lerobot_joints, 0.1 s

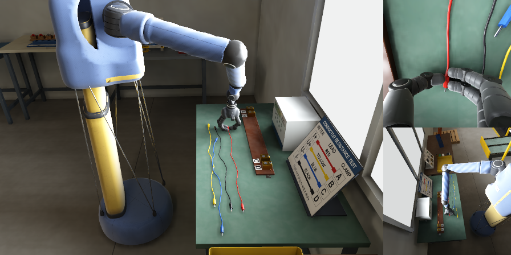R joints 80 35 -124 99 -45 -8 -20, 655 -169 6, -3 15 -99, -98 17 6, 4, tips 0 -15 159, 15 10 161, -15 12 161. Torso joints 927. Base. Camera 100 -1806 1066, 16 84 -52, 98 -21 -3
{"j1.pos": 79.7, "j2.pos": 34.9, "j3.pos": -123.9, "j4.pos": 98.6, "j5.pos": -44.8, "j6.pos": -8.4, "j7.pos": -19.6, "grip.pos": 3, "thumb_x.pos": 0.0, "thumb_y.pos": -15.3, "thumb_z.pos": 159.0, "index_x.pos": 15.2, "index_y.pos": 10.2, "index_z.pos": 160.5, "middle_x.pos": -15.2, "middle_y.pos": 12.2, "middle_z.pos": 160.7, "t1.pos": 927.2, "forward.pos": 0.0, "left.pos": 0.0, "turn_left.pos": 0.0}

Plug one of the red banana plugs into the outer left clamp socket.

{"j1.pos": 80.3, "j2.pos": 35.2, "j3.pos": -123.6, "j4.pos": 99.4, "j5.pos": -45.5, "j6.pos": -8.4, "j7.pos": -19.2, "grip.pos": 0, "thumb_x.pos": 0.0, "thumb_y.pos": -8.3, "thumb_z.pos": 155.0, "index_x.pos": 15.2, "index_y.pos": 5.4, "index_z.pos": 157.6, "middle_x.pos": -15.2, "middle_y.pos": 5.2, "middle_z.pos": 157.7, "t1.pos": 927.2, "forward.pos": 0.0, "left.pos": -0.1, "turn_left.pos": 0.0}
